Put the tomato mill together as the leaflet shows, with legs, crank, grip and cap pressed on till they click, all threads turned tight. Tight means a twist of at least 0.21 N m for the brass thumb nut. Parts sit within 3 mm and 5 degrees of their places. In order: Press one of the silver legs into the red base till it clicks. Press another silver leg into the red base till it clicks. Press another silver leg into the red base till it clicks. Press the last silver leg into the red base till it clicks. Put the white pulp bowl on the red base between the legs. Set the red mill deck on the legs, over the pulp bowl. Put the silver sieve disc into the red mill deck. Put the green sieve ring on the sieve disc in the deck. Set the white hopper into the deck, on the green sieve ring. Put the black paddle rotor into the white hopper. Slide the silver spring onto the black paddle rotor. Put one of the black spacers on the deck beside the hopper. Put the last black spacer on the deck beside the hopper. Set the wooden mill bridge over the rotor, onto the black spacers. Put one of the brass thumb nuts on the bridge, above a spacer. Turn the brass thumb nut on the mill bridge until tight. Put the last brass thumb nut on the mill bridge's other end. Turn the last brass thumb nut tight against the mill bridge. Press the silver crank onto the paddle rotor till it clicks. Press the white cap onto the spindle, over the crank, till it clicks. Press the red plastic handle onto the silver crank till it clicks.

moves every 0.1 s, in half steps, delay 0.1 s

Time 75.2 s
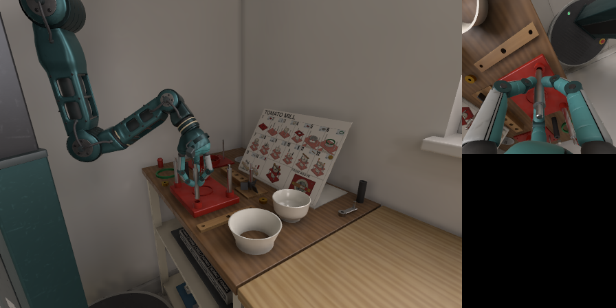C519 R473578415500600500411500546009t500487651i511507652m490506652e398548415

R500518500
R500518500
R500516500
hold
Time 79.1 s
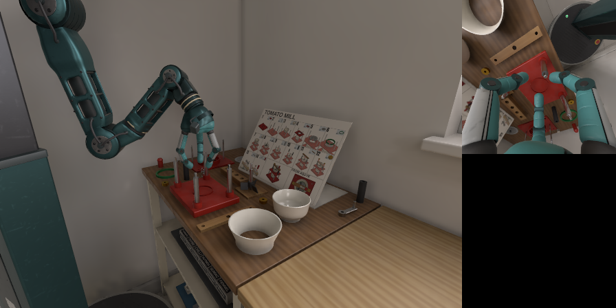C519 R479563414499600499411500545044t500469653i526515653m474515652e412546417

R540510496500496500500t500498500i502501500m498501500
R540512496500496498500t500495500i505503500m495503500
R540512496t500498500i502501500m498501500
R540512496500498498500t500494500i505503500m495503500
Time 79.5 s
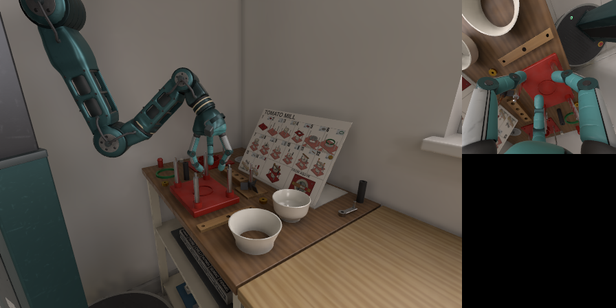C519 R487565414499600499410500543053t500465653i530518653m470517652e417545417

R538512497500496498500t500498500i502501500m498501500
R538510497t500494500i505503500m494503500
R538510497500498498500t500498500i502501500m498501500
R540512496500498498500t500494500i506503500m494503500
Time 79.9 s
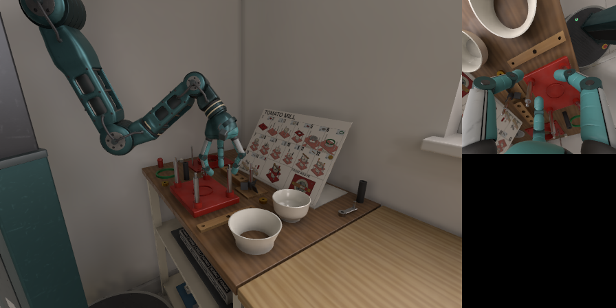C519 R495567413500600499409501541063t500460653i534520653m466520652e422543417

R540512496500496498500t500498500i502501500m498501500
R540510496t500493500i506503500m494503500
R538510497500498498500t500498500i502501500m498501500
R540512496500498498500t500493500i506504500m494504500
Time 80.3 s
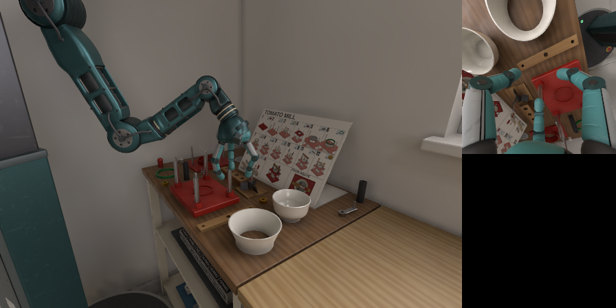C519 R503569412501600499408501540072t500455653i538522653m462522652e426542417

R540512496500496498500t500498500i502501500m498501500
R540510496t500493500i506504500m494504500
R538510497500498498500t500498500i502501500m498501500
R538512497500498498500t500494500i506504500m494504500
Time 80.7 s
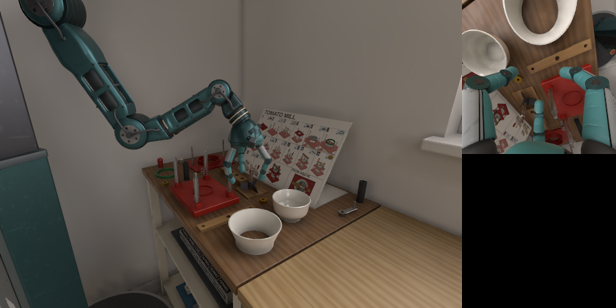C519 R512572411501600498407502538084t500449653i543525653m457525653e434538416

R540512496500496498500t500498500i502501500m498501500
R538510497t500493500i506504500m494504500
R540510496500498498500t500498500i502501500m498501500
R540510496500498498500t500493500i506504500m494504500
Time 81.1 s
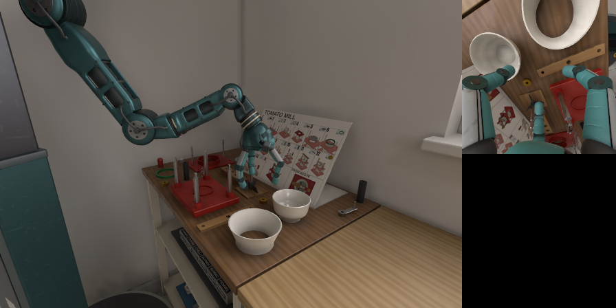C519 R521575410502600498407503536095t500444653i548528653m452528653e440535416

R538510497500496498500t500498500i503502500m497502500
R538510497t500493500i506504500m494504500
R538512497500498498500t500498500i502501500m498501500
R540512496499498496500t500494500i506503500m494503500
